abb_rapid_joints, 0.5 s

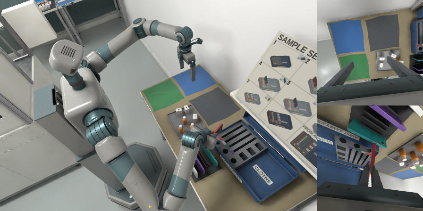R joints 12 55 -3 131 -124 79 17, 567 -356 152, 63 25 -73, -37 93 0, 9. L joints 99 17 -87 87 98 -96 71, 630 29 269, 0 0 -100, 0 -100 0, 128. Torso joints 706. Base. Camera 239 -775 1078, 13 63 -77, 90 -40 -18
T_ROB_R: MoveAbsJ [12.4,55.4,-3.3,131.4,-123.9,78.6,17.0], vmax, fine, tool0;
T_ROB_R: g_MoveTo 8.6;
T_ROB_L: MoveAbsJ [99.2,17.2,-87.1,87.0,98.5,-96.0,70.5], vmax, fine, tool0;
T_ROB_L: g_MoveTo 128.0;
Set_torso [705.6];
Set_base [0.0,0.0,0.0];

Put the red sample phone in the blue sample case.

T_ROB_R: MoveAbsJ [20.5,47.3,-11.7,133.0,-141.4,90.8,33.4], vmax, fine, tool0;
T_ROB_R: g_MoveTo 0.0;
Set_base [0.1,0.1,0.0];
